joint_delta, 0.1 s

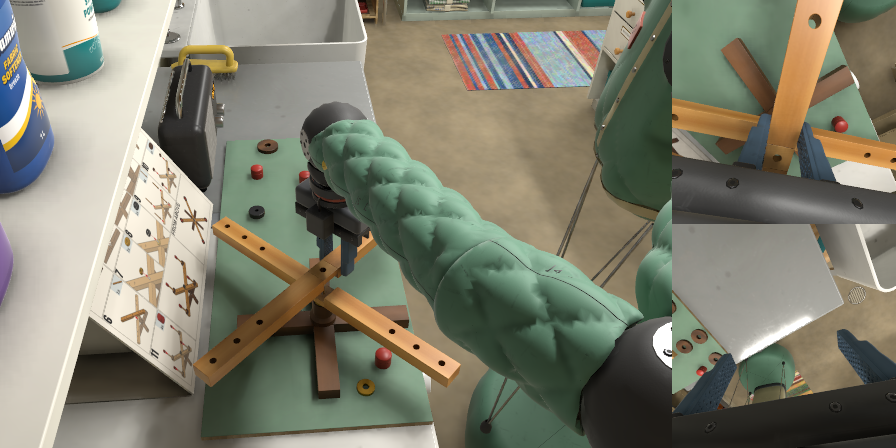R joints 110 59 -106 109 -80 88 -131, 733 -332 271, 0 0 -100, 0 -100 0, 110. L joints 108 76 -118 132 87 -80 -61, 549 378 128, -1 0 -100, -90 44 1, 29. Torso joints 700. Camera 399 1017 769, 17 -73 -66, -97 -24 1

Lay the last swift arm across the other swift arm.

R499500500500500499500500 L496497492499492509497471
